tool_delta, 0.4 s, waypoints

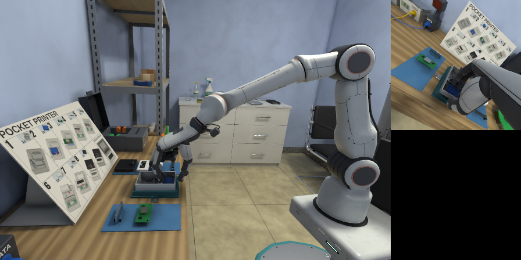R -70 375 639, -5 100 0, -100 -5 -7, 44, tips 21 33 177, 33 100 178, 9 96 176, -14 57 94, -30 56 84. Camera 426, 1 30 95, 100 -4 0

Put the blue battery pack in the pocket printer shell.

R499512499541501500504t500500500i501500500m500508504r500500500l500500500
